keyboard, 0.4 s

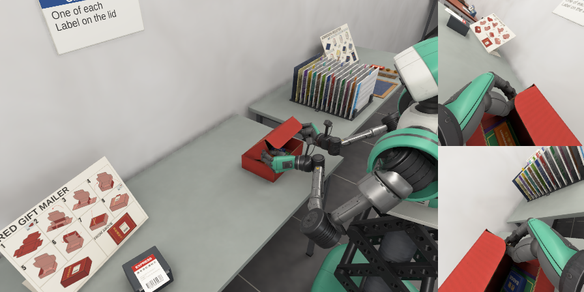R 309 796 1204, -90 17 40, 41 0 91, 0, tips 18 38 124, 25 51 126, 5 51 124, -10 43 56, -22 41 51. L 154 791 1025, -52 16 84, 85 1 53, 0, tips 16 -39 124, 24 -53 125, 9 -53 125, -10 -43 56, -22 -41 51. Base. Camera 930, -3 59 81, 100 6 0

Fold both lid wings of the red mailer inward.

R> d2 f3 s1 j1 L> d1 f3 s1 i1 j1
